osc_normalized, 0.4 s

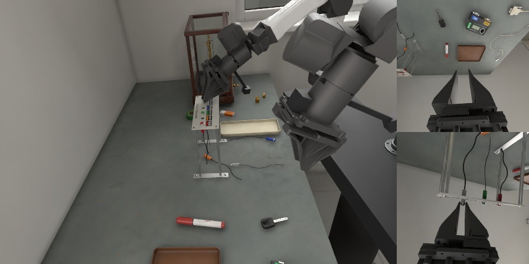R 506 -216 996, 85 19 -49, -24 97 -3, 12. L 368 230 1090, 50 0 -87, 0 100 -1, 25. Camera 554 592 1445, -1 -81 -58, -99 9 -11

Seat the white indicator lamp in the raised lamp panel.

[0.000, -0.001, -0.026, 0.009, 0.003, 0.005, 0.76, 0.000, 0.000, 0.000, 0.000, 0.000, 0.000, 0.34]
